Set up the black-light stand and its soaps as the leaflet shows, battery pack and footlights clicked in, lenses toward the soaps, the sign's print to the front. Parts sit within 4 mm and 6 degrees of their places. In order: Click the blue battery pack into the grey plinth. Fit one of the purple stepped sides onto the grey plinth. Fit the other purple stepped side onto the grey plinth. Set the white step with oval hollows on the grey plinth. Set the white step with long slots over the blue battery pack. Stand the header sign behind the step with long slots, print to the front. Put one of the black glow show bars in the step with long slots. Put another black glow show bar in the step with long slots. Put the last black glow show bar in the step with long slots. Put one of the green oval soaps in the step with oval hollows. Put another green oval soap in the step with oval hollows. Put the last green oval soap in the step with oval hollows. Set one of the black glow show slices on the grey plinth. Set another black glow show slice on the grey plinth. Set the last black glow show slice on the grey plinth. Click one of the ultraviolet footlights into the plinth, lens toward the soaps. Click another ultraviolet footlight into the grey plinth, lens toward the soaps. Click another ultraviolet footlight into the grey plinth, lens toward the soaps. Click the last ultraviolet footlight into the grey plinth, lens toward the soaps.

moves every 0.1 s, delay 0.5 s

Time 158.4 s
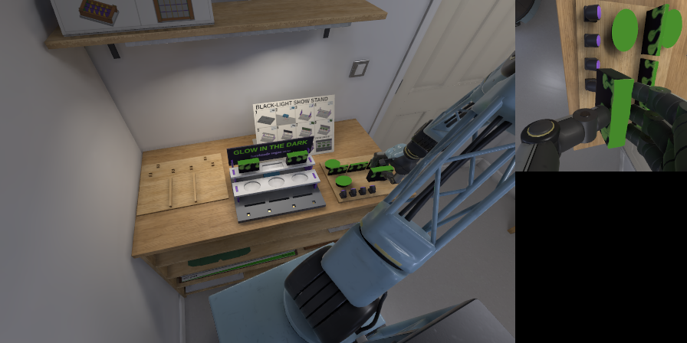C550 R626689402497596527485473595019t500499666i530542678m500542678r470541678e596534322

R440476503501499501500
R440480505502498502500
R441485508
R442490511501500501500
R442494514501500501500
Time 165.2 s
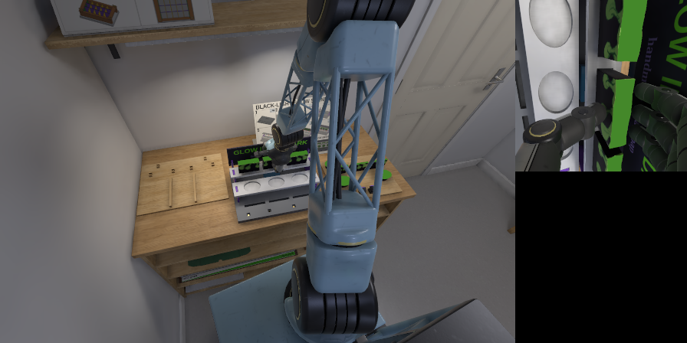C550 R515693421492593536480463591032t500494673i530549678m500549678r470549678e529525345

R500486500499501501500t500472503i500484500m500484500r500484500
R500470500499502501500t500468503i500488500m500488500r500488500
R501454499498504501500t500469502i500494500m500494500r500494500
R500445499497506502500t500478500i500505500m500505500r500505500
R500439500496509503500t500484500i500509500m500509500r500509500
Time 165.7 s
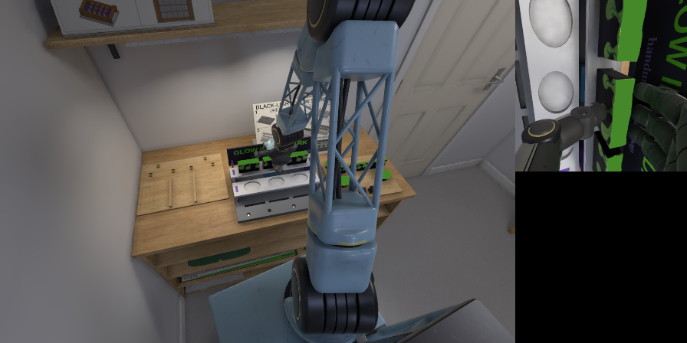C550 R515693421492593536480463591032t500493673i530548678m500549678r470549678e529525345

R501438499496510503500t500487500i500510500m500510500r500510500
R507445490496511503500
R517456479495512503500
R530475466495512503500
R539492460495512503500
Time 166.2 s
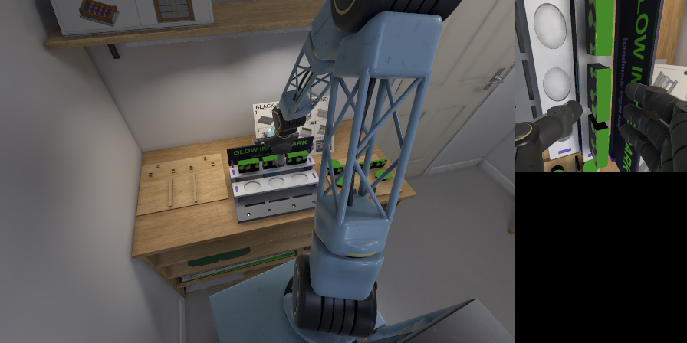C550 R515675421493594535486465593055t500461676i530539679m500539679r470539678e535517330

R549500470495512503500
R557501488495512502500
R559501511495512502500
R556501528495512502500
R551500539495512501500
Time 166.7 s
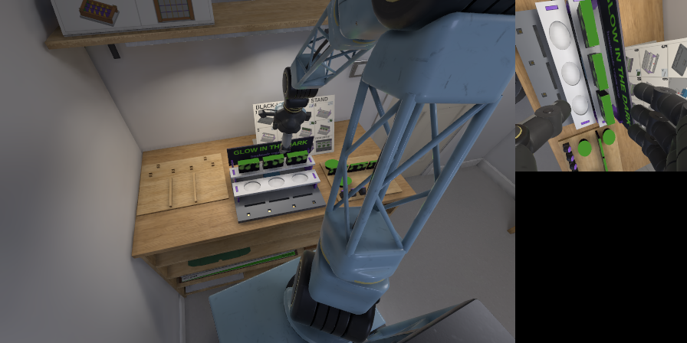C550 R522649412495596529508471595077t500449676i530549679m500549679r470549678e535508305

R548500543496512501500
R546500545496512501500
R545500546496512500500e524520541
R545500546497512500500
R544502544497512500500
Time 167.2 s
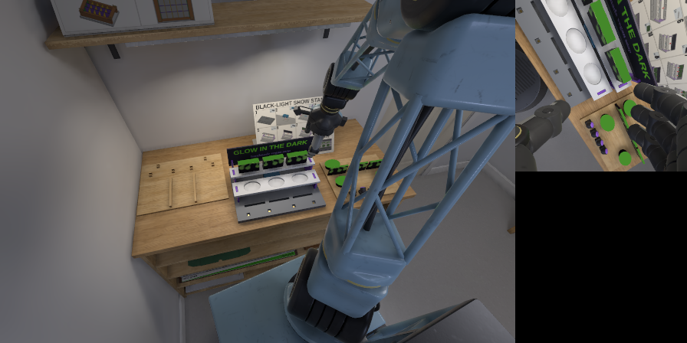C550 R551649409495597522530480593077t500449676i530549679m500549679r470549678e541508306

R539512539497512500500
R531527533497512499500
R517545520497512499500
R505558507498512499500
R499563500498512499500
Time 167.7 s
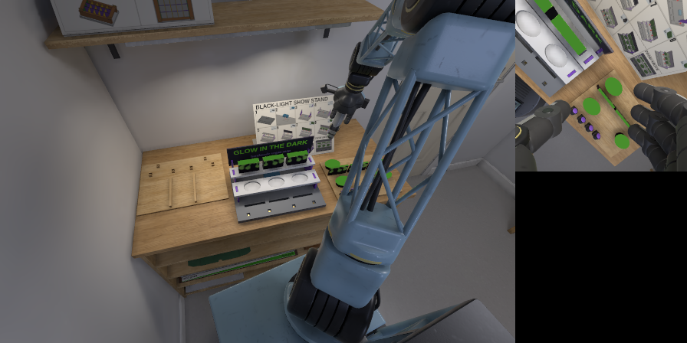C550 R576649433497599515551489585077t500449676i530549679m500549679r470549678e555518328

R498564499498512499500
R499564500497512499500
R499563500497512499500e503533532
R498559500498510499500e503532529
R500553500499507499500
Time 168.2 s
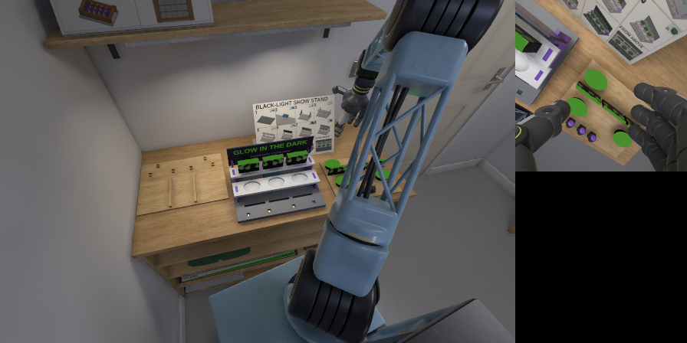C550 R590667446499600508569495572077t500449676i530549679m500549679r470549678e561534349

R500541500
R499529499
R500514499501500500500
hold
hold
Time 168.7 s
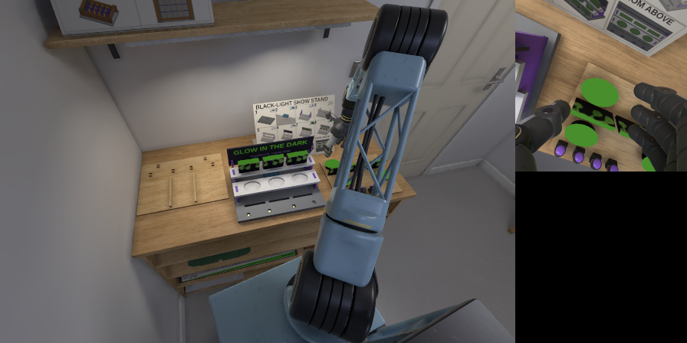C550 R590701447501600502583498555077t500449676i530549679m500549679r470549678e563551367

hold
R498506500
R497511501500501499500
R498513501
R499512500500500500500
